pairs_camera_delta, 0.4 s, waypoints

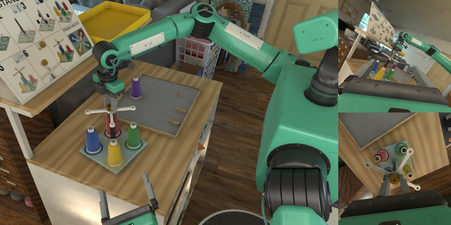R -214 -24 1003, -7 76 64, 77 45 -45, 27. L -117 195 717, -30 -76 57, 93 -38 -2, 110. Base. Camera 865, 7 -77 -64

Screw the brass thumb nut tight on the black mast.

R: position x=+0 y=-1 z=+0 rotation rx=+0.0 ry=+0.2 rz=+0.1 grip=+13 | L: position x=+0 y=+0 z=+0 rotation rx=-0.1 ry=+0.0 rz=+0.0 | base forward=+0 left=+0 turn_left=+0.0
